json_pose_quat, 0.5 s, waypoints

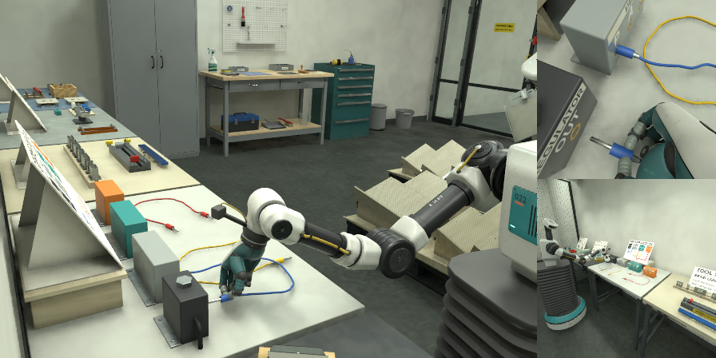R 684 -188 33, 27 53 -80, 18 -84 -50, 3, tips 17 34 106, 18 57 108, 6 45 63, -10 43 56, -22 42 50. Base. Camera 903 671 612, -31 -90 -32, -95 32 3
{"arm": {"position": [0.684, -0.188, 0.033], "rotation": [0.274, -0.948, -0.052, -0.156], "gripper": 0.003, "thumb": [0.017, 0.034, 0.106], "index": [0.018, 0.057, 0.108], "middle": [0.006, 0.045, 0.063], "ring": [-0.010, 0.043, 0.056], "little": [-0.022, 0.042, 0.050]}, "base": [0.000, 0.000, 0.000]}

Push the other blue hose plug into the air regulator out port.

{"arm": {"position": [0.693, -0.187, 0.033], "rotation": [0.275, -0.949, -0.062, -0.140], "gripper": 0.000, "thumb": [0.019, 0.047, 0.099], "index": [0.021, 0.045, 0.100], "little": [-0.022, 0.043, 0.050]}}
